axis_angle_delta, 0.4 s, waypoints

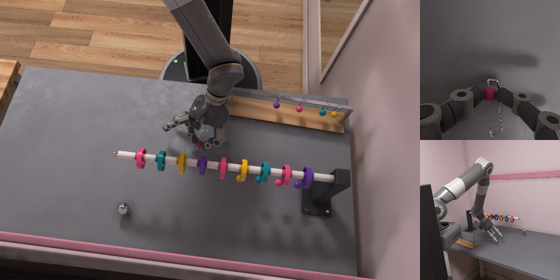R 580 -148 860, 30 -32 -90, -70 -72 3, 15, tips 0 -21 176, 30 111 168, 0 18 178, -30 111 168. Base. Camera 957 -191 1784, -37 7 -92, 20 98 0

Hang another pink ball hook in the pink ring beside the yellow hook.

position: 1.0 0.1 3.6; rotation: 0.67 -0.27 -0.69 17.1; gripper: 0.0; thumb: 0.0 0.7 -0.2; index: 0.0 -1.3 0.8; middle: 0.0 -1.2 -0.4; ring: 0.0 -0.2 0.1
base: 0.0 0.0 0.0
